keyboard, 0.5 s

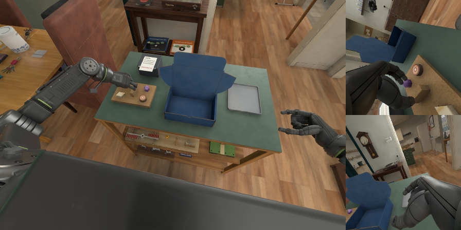R 353 398 207, -79 47 40, 45 0 89, 35, tips 12 6 104, 12 72 105, 5 36 62, -9 34 56, -18 32 50. L -217 539 466, 9 91 41, -99 2 16, 36, tips 13 -15 105, 20 -64 105, 5 -64 105, -8 -34 55, -18 -33 50. Base. Camera 629, 0 87 50, 100 0 0

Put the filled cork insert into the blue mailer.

L> d1 f5 w2 e1
